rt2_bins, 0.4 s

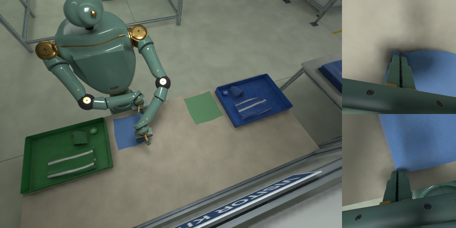R 300 133 36, 0 0 -100, -6 -100 0, 2. L 512 104 34, -1 0 -100, -9 -100 0, 2. Base. Camera 887 121 1094, -42 19 -89, 33 94 4

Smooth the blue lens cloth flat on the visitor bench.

0 133 143 139 127 128 131 248 133 147 140 128 127 134 248 128 128 128
